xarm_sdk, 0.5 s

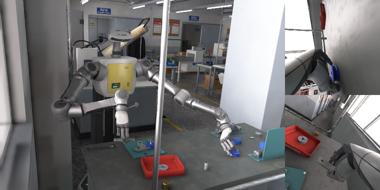R 599 -250 128, 0 -1 -100, 87 -49 0, 17, tips 16 32 134, 26 65 135, 7 65 136, -11 46 60. L 885 347 15, 76 9 -64, -14 99 -4, 45, tips 12 -9 134, 16 -92 136, 7 -47 80, -11 -44 71. Camera 1575 -855 678, -78 57 -25, 58 81 4
right.set_servo_cartesian([598.9, -250.4, 128.3, 179.8, 0.2, 60.7])
right.set_gripper_position(136)
right.move_thumb(15.5, 32.2, 134.3)
right.move_index(25.9, 65.0, 135.1)
right.move_middle(6.5, 65.0, 135.7)
right.move_ring(-10.8, 46.3, 60.1)
left.set_servo_cartesian([885.4, 347.1, 14.9, -176.5, 49.9, -169.0])
left.set_gripper_position(366)
left.move_thumb(11.7, -8.8, 134.1)
left.move_index(16.1, -92.3, 135.6)
left.move_middle(6.9, -47.1, 80.0)
left.move_ring(-10.7, -43.7, 71.2)

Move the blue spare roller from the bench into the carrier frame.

right.set_servo_cartesian([599.0, -250.5, 128.3, 179.8, 0.2, 60.7])
right.set_gripper_position(16)
right.move_thumb(20.5, 52.9, 128.2)
right.move_index(24.4, 55.1, 131.7)
right.move_middle(5.8, 54.5, 130.8)
right.move_ring(-10.8, 45.6, 60.2)
left.set_servo_cartesian([885.7, 346.8, 14.2, -176.5, 49.9, -169.0])
left.set_gripper_position(329)
left.move_thumb(11.7, -11.8, 134.1)
left.move_index(16.0, -88.3, 135.6)
left.move_ring(-10.7, -44.1, 70.6)
